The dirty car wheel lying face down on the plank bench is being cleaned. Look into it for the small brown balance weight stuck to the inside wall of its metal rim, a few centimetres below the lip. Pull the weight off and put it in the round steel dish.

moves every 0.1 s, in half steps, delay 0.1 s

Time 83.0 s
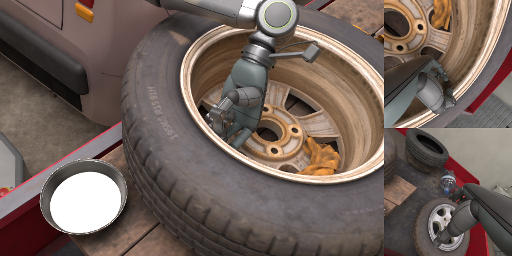C551 R439584267500600500572500431114t518487647i525624648m505625649r485625645l467623622e368595296 L523620340433509427472405514013t522466628i522425629m507446574r488449567l474450560e471585416

L486482493
L484480494
hold
Lt501482492i502519490
L486484493
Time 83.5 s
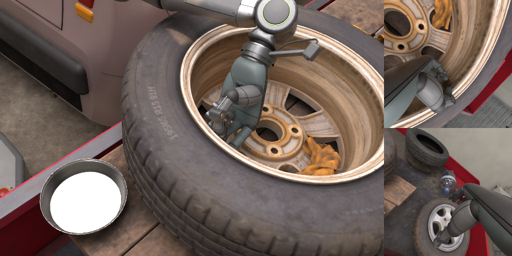C551 R439584266500600500572500431114t518487647i525624648m505625649r485625645l467623622e368595296 L523619340433510426472405512011t522462627i522421630m507446574r488449567l474450560e470588419

hold
hold
L490496493
L493502494
L495504494
hold
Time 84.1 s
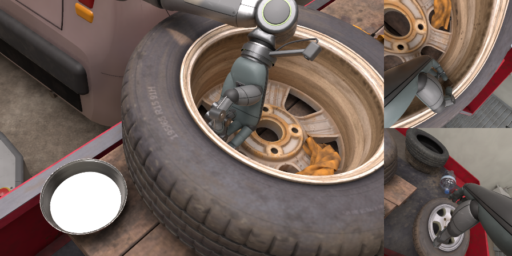C551 R439583267500600500572500431114t518487647i525624648m505625649r485625645l467623622e368595296 L523619340433509426472405513011t521462627i520422630m507446574r488449567l474450560e471587418

L493502494
hold
hold
hold
L497500497
L497500499
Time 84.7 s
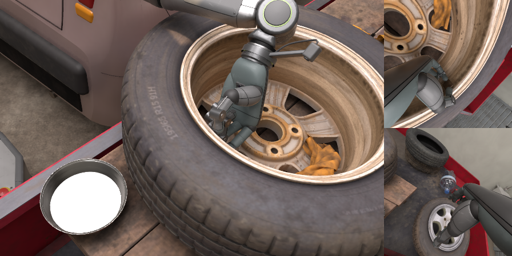C551 R439584267500600500572500431114t518487647i525624648m505625649r485625645l467623622e368595296 L523619340433509427472405513011t522463627i521423630m507446574r488449567l474450560e471586417

L498500501
hold
hold
L497498499
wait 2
L500498500
L501498502
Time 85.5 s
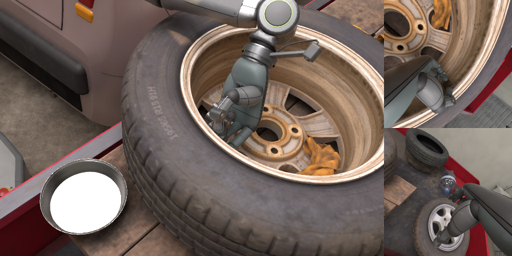C551 R439584267500600500572500431114t518487647i525624648m505625649r485625645l467623622e368595296 L523619340433509427472405513011t521464628i521423630m507446574r488449567l474450560e471586417

L502498504
hold
hold
L501498502
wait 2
L503498503
L504496505
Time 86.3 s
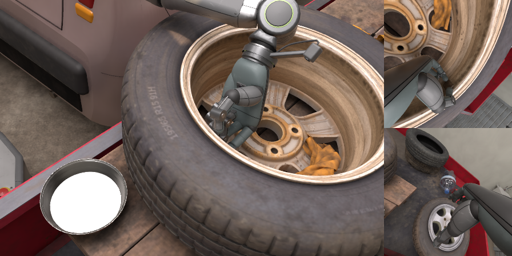C551 R439584267500600500572500431114t518487647i525624648m505625649r485625645l467623622e368595296 L523619340433509427473405513011t521464628i521424630m507446574r488449567l474450560e471585416

hold
hold
L504496505
L505496506
Lt501481489
hold
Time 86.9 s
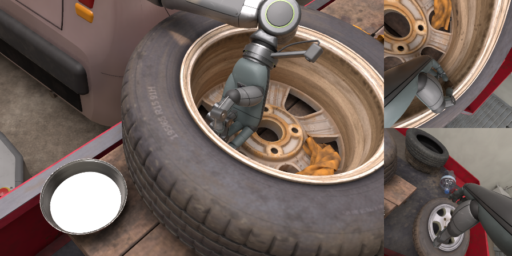C551 R439584267500600500572500431114t518487647i525624648m505625649r485625645l467623622e368595296 L523619340433509427473405513011t521464629i521424630m507446574r488449567l474450560e471584416

hold
L506496508
hold
L506496508
L506496508
hold
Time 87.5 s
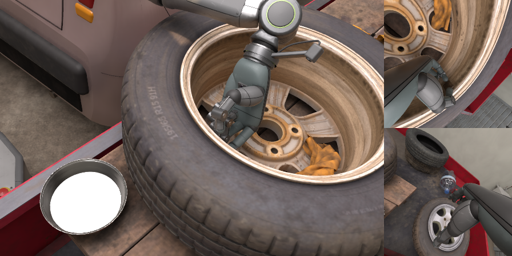C551 R439584267500600500572500431114t518487647i525624648m505625649r485625645l467623622e368595296 L524619340432509427473405513011t521464629i521424630m507446574r488449567l474450560e472584415

hold
Lt502479489i502510496
Lt501490498i501506500
L491492500t499511506i498493507m500502514r500503512l501504510
R493496499 Lt499508505i498497506
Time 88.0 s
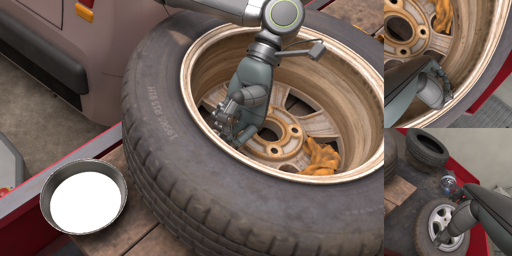C551 R440584267500600500572500431114t518487647i525624648m505625649r485625645l467623622e368595296 L526619342433509426472405513000t522450624i524437625m507447575r488449567l474450561e472583415

L492494502t499503503i499500504l501502508
Lt499495501
R498498501 Lt500494500i501505500
L494496501t500495500
L492496502501498502500t500503500i499496500
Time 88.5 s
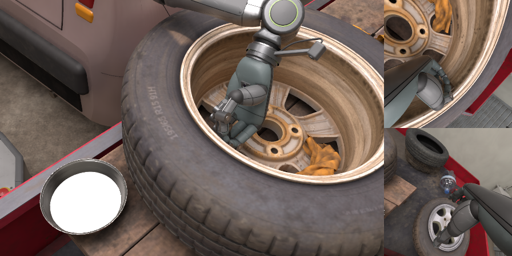C551 R439584267500600500572500431114t518487647i525624648m505625649r485625645l467623622e368595296 L525619341433509427472405514000t520453628i522436630m507449588r488452579l475454571e472583415

R496498500 L491496500504496505500t500508500i498491499
L490496502509492511500t500511500i498489499
L490494502512488516500t500511500i499489500
L490494502516484521500t500511501i499489500
L490494502517482523500t500509501i499492500
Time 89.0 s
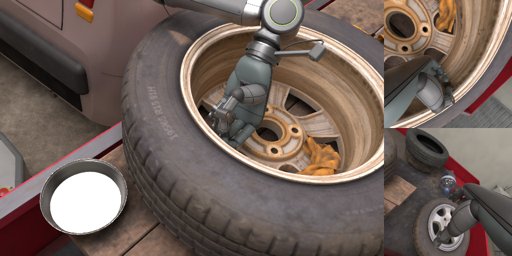C551 R439584267500600500572500431114t518487647i525624648m505625649r485625645l467623622e368595296 L525619341436509424478403507011t520465628i521423630m507448588r488452579l475454571e472584416

L492494502516484521500t500505500
L492494502513488518500
L492494502508492512500
hold
hold
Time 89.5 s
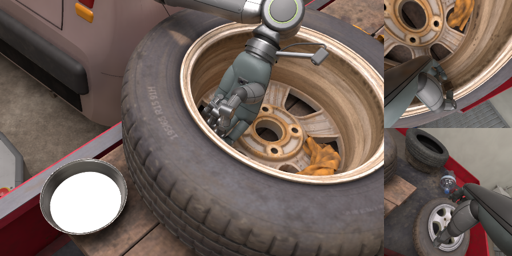C551 R439584267500600500572500431114t518487647i525624648m505625649r485625645l467623622e368595296 L525618341443509419491400496021t520471628i520417630m507448588r488452579l475454571e472584416

hold
hold
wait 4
L487496495
L480498490
L476498487
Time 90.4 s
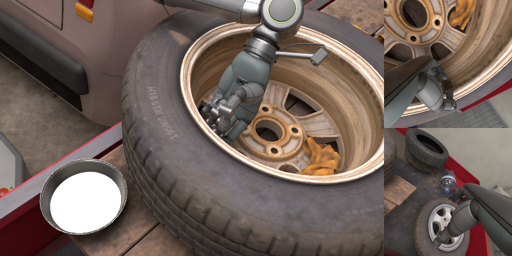C551 R439584267500600500572500431114t518487647i525624648m505625649r485625645l467623622e368595296 L524618341443509418491400496021t520471628i520417630m507448588r488452579l475454571e472584417

L479498488
L484496494
hold
Lt499500500
R495498498
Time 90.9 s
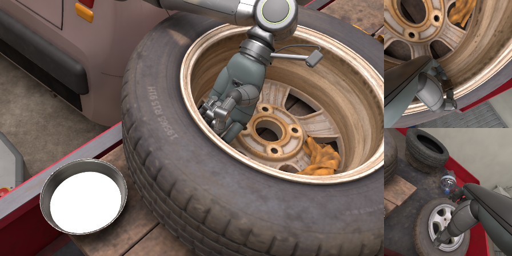C551 R439584267500600500572500431114t518487647i525624648m505625649r485625645l467623622e368595296 L522619340443509418491400495021t521472628i520418629m507448588r488452579l475454571e470588418

hold
Lt498499500i499499502
Lt499500500i500502501
Li500504501
L488498492
Li500504501
R496498500 Li500503501
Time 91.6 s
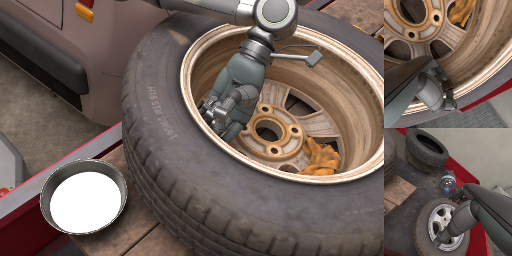C551 R439584267500600500572500431114t518487647i525624648m505625649r485625645l467623622e368595296 L522619340443509418491400495019t521472628i521421628m507448588r488452579l475454571e470588418

Li500503501
L488496492500500500500t499496499i500502500r500500499
Lt499495499m500500498r500500498l500500498
Lm500500497r500500497
Lt499497499l500500498
Lm500500498
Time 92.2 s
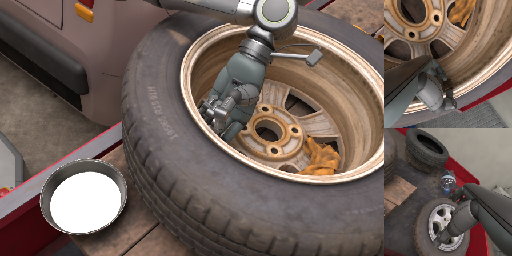C551 R439584267500600500572500431114t518487647i525624648m505625649r485625645l467623622e368595296 L522618340443509418491400495017t521470628i521421628m507448585r488452576l474453569e470588418

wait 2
L494502496t499499500i500502500
L497502499t500501500i500501500m500500501
L500502500i500499500
Li500499500
R498498501 Lt500499500
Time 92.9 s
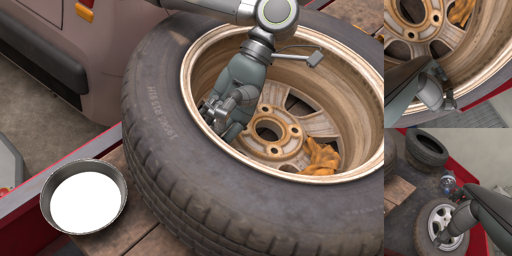C551 R439584266500600500572500431114t518487647i525624648m505625649r485625645l467623622e368595296 L523619340443509418492400496019t521471628i521421629m507448585r488452576l474453568e471586417

hold
Li500501500
hold
Lt500499499
hold
L492498497
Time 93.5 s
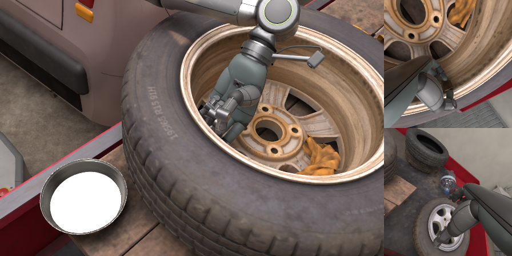C551 R439584267500600500572500431114t518487647i525624648m505625649r485625645l467623622e368595296 L523619340443509418492400495018t521471628i521422629m507448585r488452576l474453568e471586417

L486496493t500499500i500498500m500500501r500500501l500500501
L484496494m500500502r500500502l500500502
Lt499499501
L489498494i499499501
R496498500 Ll501500500
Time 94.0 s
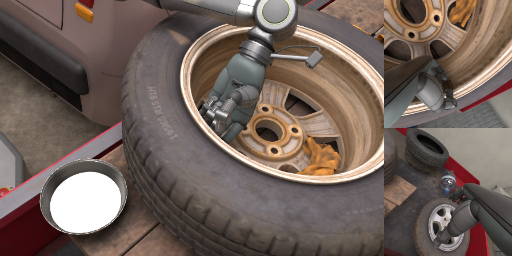C551 R439584267500600500572500431114t518487647i525624648m505625649r485625645l467623622e368595296 L523619340443509418492400495016t522468627i521420628m507448587r488452578l474454570e470588418

Lt497501502
R497498499
L489498494t498499501i500500501m500500501r500500501l500500501
Lt499496501i501504501
Li500504501
L488496492500500500500i500504501
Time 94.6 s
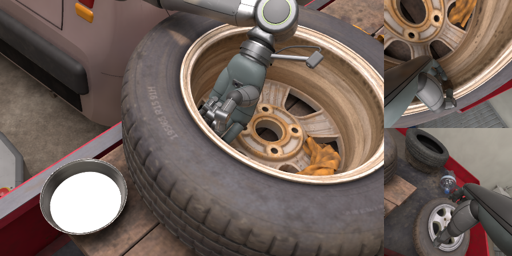C551 R439584267500600500572500431114t518487647i525624648m505625649r485625645l467623622e368595296 L523619340443509418492400495015t521467627i521421629m507448588r488452578l474454571e470587418

Lt499498501i500504501
R496498500 Lt499498501i500500501
Lt499498500i500499500
Lt499498499i500504499m500500499r500500499l501500499
Lm500500498r500500498l501500498
Lm500500497r500500497
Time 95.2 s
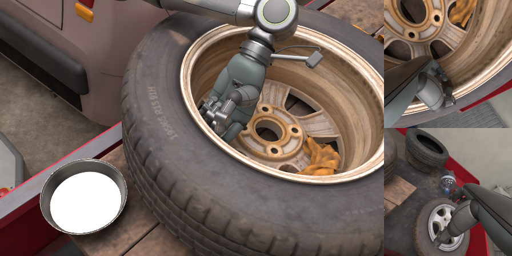C551 R439584267500600500572500431114t518487647i525624648m505625649r485625645l467623622e368595296 L523619340443509418492400495009t522464627i521424629m508448588r488452579l474454571e470587418

L488496492i501504499l500499498
Lt500497500i501505499m500500498r500499498l500499498
hold
Lt500495499i501506498m500500498r500499498l500500498
hold
Lt500494498i501507497m500500498r500500498
hold
Lt499493498i501509497l501500499
hold
Lt500491497i502510496m500499499r500499499
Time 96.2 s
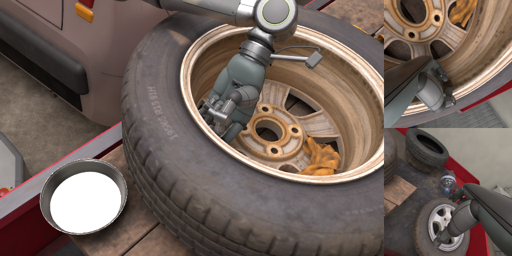C551 R439584267500600500572500431114t518487647i525624648m505625649r485625645l467623622e368595296 L523619340443509418492400495010t522464627i521425629m508448581r488451572l475453565e470588418

hold
L490500492t500490497i502511496m500500498r500499498l500499499
L490508493
L490510493t500489496i502512495l500499499
L490510493
Lt500487495i502512494m500499499r500500499l500500499
hold
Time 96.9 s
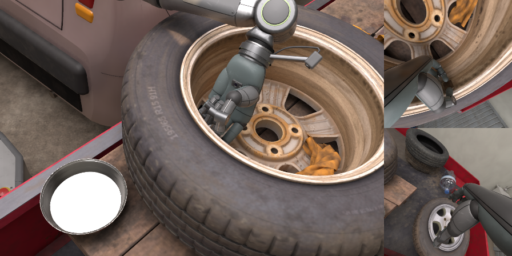C551 R439584267500600500572500431114t518487647i525624648m505625649r485625645l467623622e368595296 L523620340443508418492400496010t523465627i522427629m508448580r488450571l474451564e470587417

Lt499485494i501513493m500499498r500500498
hold
L490510493t500484494i502514493r500499499l501499499
L490514493
L490520493t501483493i503515492m500500499r500499499
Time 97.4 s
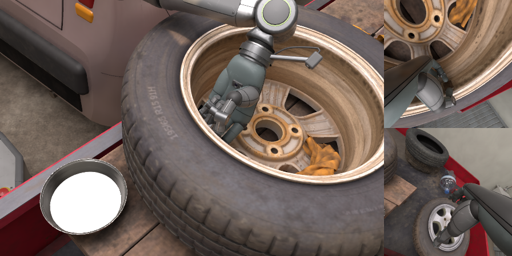C551 R439584267500600500572500431114t518487647i525624648m505625649r485625645l467623622e368595296 L523620340443508418492400496011t522466628i521427630m508447577r488450569l475451563e471587417

L490520493t501482492i503515491l500500499
hold
Lt501480491i503516491m500500499r499500499
hold
Lt501479490i504516490m500500499r500499499l500500499
hold
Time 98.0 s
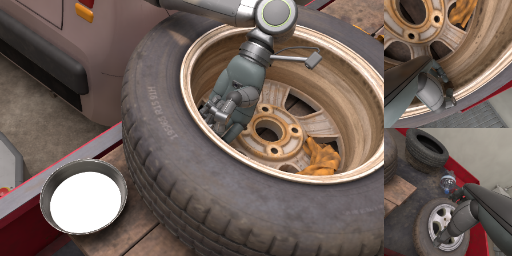C551 R439584267500600500572500431114t518487647i525624648m505625649r485625645l467623622e368595296 L523620340443508418491400496011t522467628i521428630m508447576r488449568l474451562e471586417

L490520492
L491524491
L491526491
hold
hold
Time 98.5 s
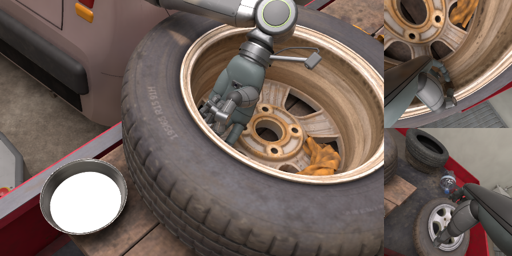C551 R439583267500600500572500431114t518487647i525624648m505625649r485625645l467623622e368595296 L523620341443508418492400496012t523468629i527429630m508447575r488448567l474451561e471586416

Lt500477488i497511493m500500499r499500499l500499500
Lt501479490i498500502
L490530493
hold
hold
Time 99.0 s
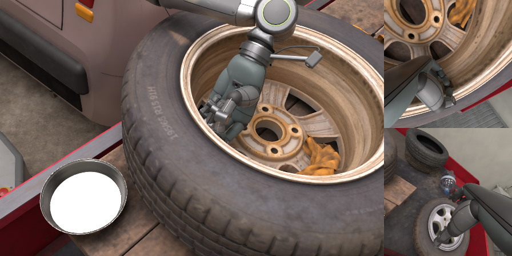C551 R439583267500600500572500431114t518487647i525624648m505625649r485625645l467623622e368595296 L523620340443508418491400497002t522465629i524442623m508447575r488449567l473450561e471585416

Lt501480489i500500499
L499502498500500500500
hold
Li500500501
Lt503484491
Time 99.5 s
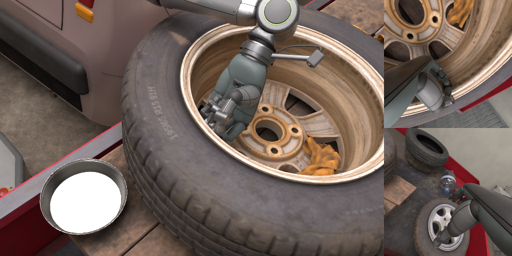C551 R439584266500600500572500431114t518487647i525624648m505625649r485625645l467623622e368595296 L523619340443508418490401497000t519461627i524442622m508447575r488449567l473450561e471585416

R499498503 L496510502
L498510505t504480491i501505499
R501500502 Lt504477490i501507498
Li501507498
R499500498
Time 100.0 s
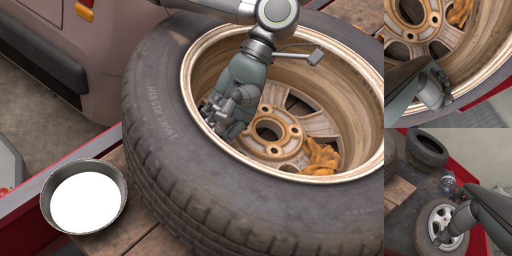C551 R439584267500600500572500431114t518487647i525624648m505625649r485625645l467623622e368595296 L523618340443508418490401497000t520459628i524445624m508447574r488449567l473450561e471586417

L500512504t503485492i500499500m500500502r500501502l501501502
L504512509t501499498i497484504m500501509r500501503l501503506
L508510512t501508498i497480504m500501508r501503510l501502506
L509506516500500500500t501509499i497478504m500501510
L506500513498506490500t500508500i498487502
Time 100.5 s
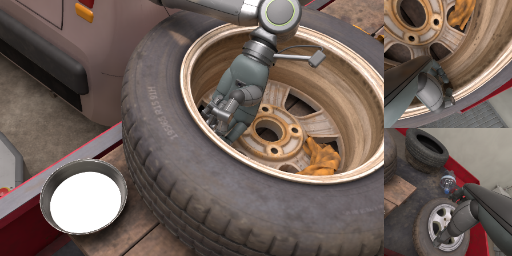C551 R439584266500600500572500431114t518487647i525624648m505625649r485625645l467623622e368595296 L525620341443508418491400497013t520467628i521425629m508448584r488452576l474452567e472584416

L500492509493512479500t500504501r500500503l500500502
L495492504490518469500t500501500
L495494503489522466500t500499499l500500502
L497496503490524463500
R498500501 L499494503488524464500l501500501
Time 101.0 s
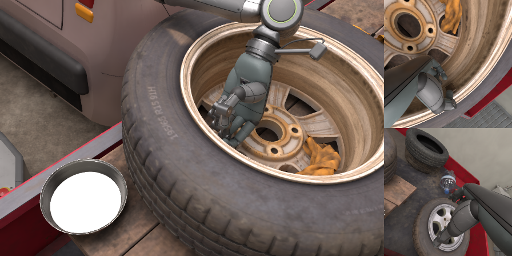C551 R439584267500600500572500431114t518487647i525624648m505625649r485625645l467623622e368595296 L526620343435515425471404506019t520470628i520418630m508449588r489452578l474452569e472584417

L499494503487524462500l501501501
L496494502487522462500
L496494502487522462500l500501501
L496494502487522462500
L498494501488522464500
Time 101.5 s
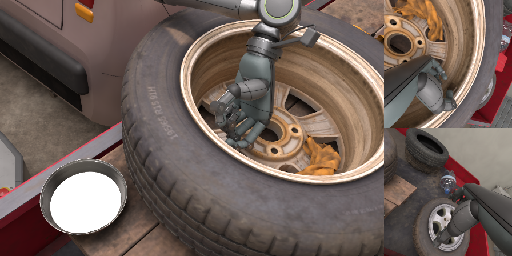C551 R439584267500600500572500431114t518487647i525624648m505625649r485625645l467623622e368595296 L526620343429526434450416520019t520470628i520418630m508449588r489452579l475454571e471586419

L498494501488524464500
L498492501487524462500
L496494500487524462500
L496494500487522462500
L496494500488522464500
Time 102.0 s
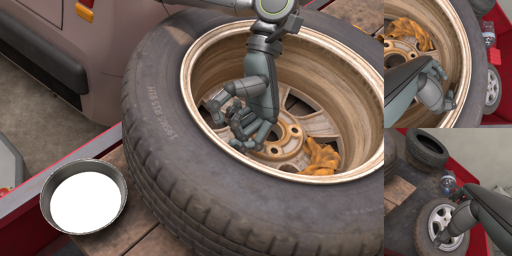C551 R439584267500600500572500431114t518487647i525624648m505625649r485625645l467623622e368595296 L526620344427541444434435538019t520470628i520418630m508449588r489452579l474454571e471588422

L496494500487522462500
L495494498487524462500
L495496498487524462500
L495494498488522464500
L495494498488522464500
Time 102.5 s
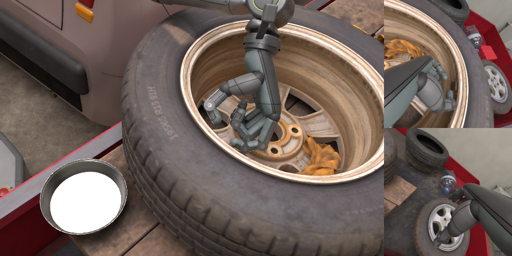C551 R439584267500600500572500431114t518487647i525624648m505625649r485625645l467623622e368595296 L527620344432555452428459555019t520470628i520418630m508449588r489452579l474454571e469591425

L493494499487522462500
L492494497487524462500
L492494497488524464500
L494494496488522464500
L495496498489520466500
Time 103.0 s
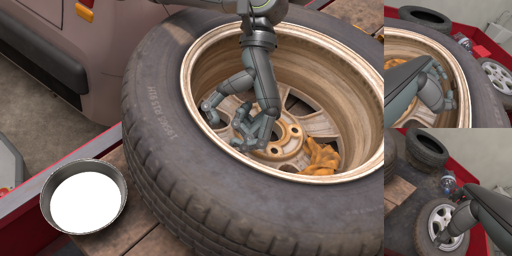C551 R439584267500600500572500431114t518487647i525624648m505625649r485625645l467623622e368595296 L526620343442570458432487572019t520470628i520418630m508449588r489452579l474454571e468594429

L493496499491518471500
L493496499492514477500
hold
L496496500497504495500
L497496499499502498500
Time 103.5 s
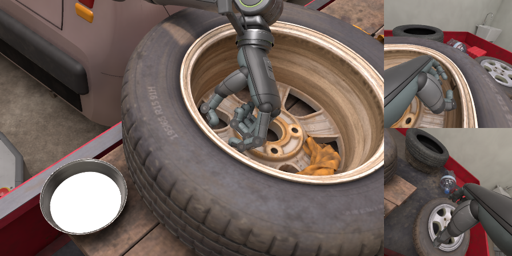C551 R439584267500600500572500431114t518487647i525624648m505625649r485625645l467623622e368595296 L526620343450576459438501578019t520470628i520418630m508449588r489452579l474454571e467596430

hold
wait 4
L498498501
hold
hold
hold
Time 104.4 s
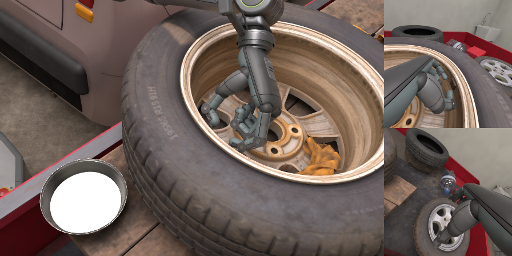C551 R439584267500600500572500431114t518487647i525624648m505625649r485625645l467623622e368595296 L526620343450576459438501579019t520470628i520418630m508449588r489452579l474454571e467596430

L490496493
L484498490
L481498487
L482500489
L486498493
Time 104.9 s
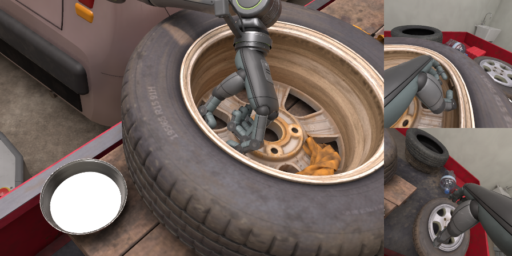C551 R439584267500600500572500431114t518487647i525624648m505625649r485625645l467623622e368595296 L525620342450576459438501579019t520470628i520418630m508449588r489452579l474454571e467597430

hold
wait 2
Lt500499501i500502500
Lt501496501i501505500
hold
Lt501497500i500505500
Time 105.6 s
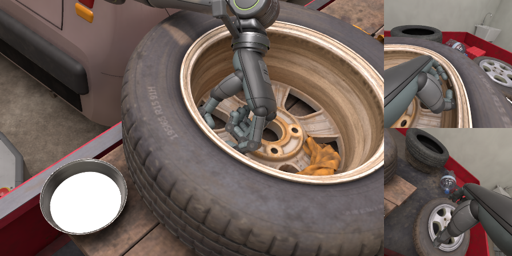C551 R439584267500600500572500431114t518487647i525624648m505625649r485625645l467623622e368595296 L524620341450576459438501578015t520468628i520421630m508449588r489452579l474454571e466598430

Lt501498500i501505500
Lt501498500i501505500
Lt501498500i500502500
Lt501497500i500499500
Li500499500
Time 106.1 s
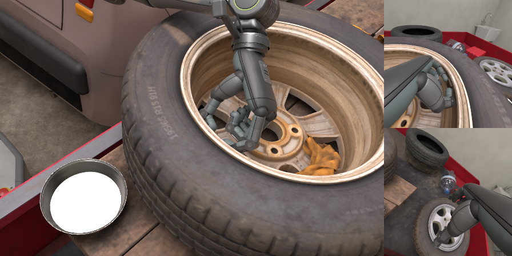C551 R439584267500600500572500431114t518487647i525624648m505625649r485625645l467623622e368595296 L524620341450576459438501578009t520464628i521424630m508449588r489452579l474454571e466598430

Lt501497500
Lt501497500
hold
Lt501498499i501504499
Lt502491495i502511495m500500497r500500497l501499497
Lt502484491i503517491m500500496r500500496
Lt502481491i503518491m500500496l501499497
Lt503481491m500500496r500500497l500500497
Lm500500496r500500497l500500497
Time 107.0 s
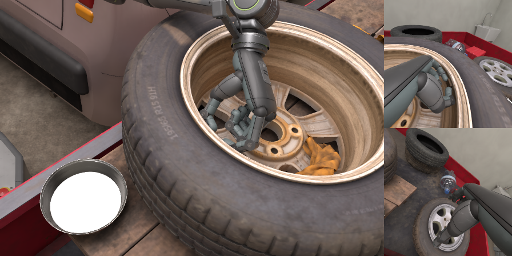C551 R439584267500600500572500431114t518487647i525624648m505625649r485625645l467623622e368595296 L524620341450576459438501578008t520462628i521424629m508448583r489452575l475452567e466598430

Lm500500496r500500497l500499497
Lm500500496r499499497l500499497
Lm500500496r499499497l500499497
hold
Lt503481490m500499498r500499497l500499498
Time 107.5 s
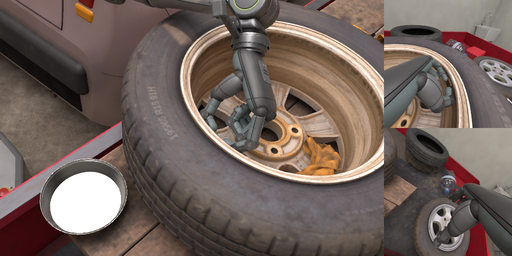C551 R439584267500600500572500431114t518487647i525624648m505625649r485625645l467623622e368595296 L524620341450576459438501578008t520462628i521424629m508448577r488451570l474451562e466598430

hold
hold
Lm500499499r500498499
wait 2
L497496499
L498496501
hold
L498496501
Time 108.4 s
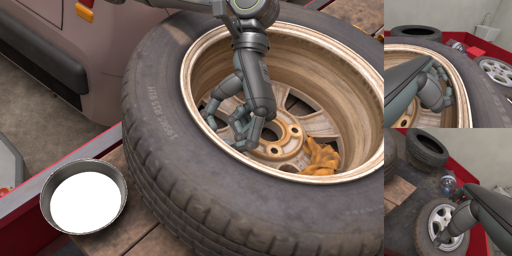C551 R439584267500600500572500431114t518487647i525624648m505625649r485625645l467623622e368595296 L524620341450576459438501579009t520462628i521425630m508447575r488449567l474450561e467598430

Lt502485493i503515493r499499499l500500499
Lt502489495i502510495m500499499r499499498l500499499
Lt501492496i501508496
R496498500
L498496501r500500501
hold
L499496503
L502496504
hold
Lt501490495i502509496m500501501l501501501
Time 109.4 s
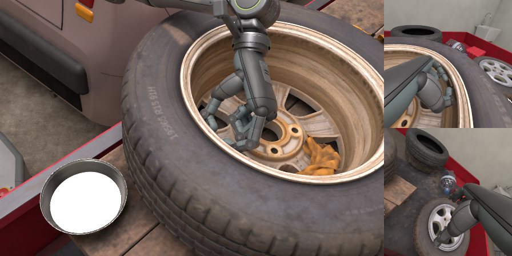C551 R439584267500600500572500431114t518487647i525624648m505625649r485625645l467623622e368595296 L524620341450576459438501579009t521462628i521425629m508446574r488448566l474449560e467597430

L499496503t501487494i502511495
Lt501486493i502513494
Lt502484492i503514493
R498498501 Lt502482490i503516491
L499496503t502480489i503518490
L502496504t502479489
L503496505
Li504518490
hold
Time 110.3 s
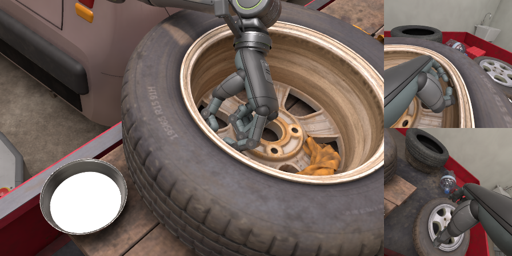C551 R439584267500600500572500431114t518487647i525624648m505625649r485625645l467623622e368595296 L525620342450576459438501579008t521462629i521426630m508447575r488448567l474450561e467597430

hold
L498496501t500489495i501510495
L495496498t499500500i499501499
Lt500501500i499500499
L495496498t500502500i499499499
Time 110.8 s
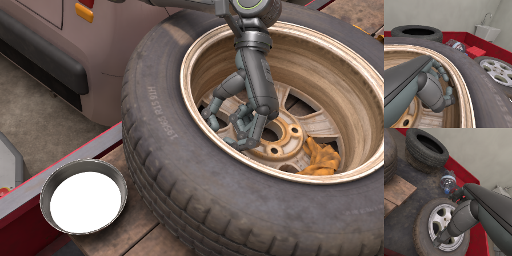C551 R439584267500600500572500431114t518487647i525624648m505625649r485625645l467623622e368595296 L525620342450576459438501579008t521462629i522425630m508447575r488448567l474450561e467597430

Lt500502500
Lt500503500i499497500m500501503r500501502l500501502
Lt499506500i499494500m500502508r500503507l501503504
Lt499506500m500502509r500502504l501502506
Lt499504499m500500507r501503505l500501503
